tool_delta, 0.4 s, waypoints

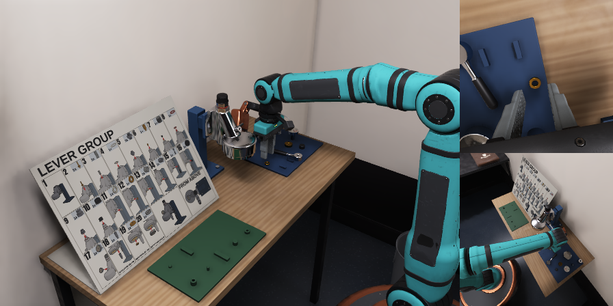R 117 852 1309, -2 100 -4, -60 -5 -80, 31. Base. Camera 906, 0 55 84, 100 1 0

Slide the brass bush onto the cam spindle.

R500499534505499500500 B500500500
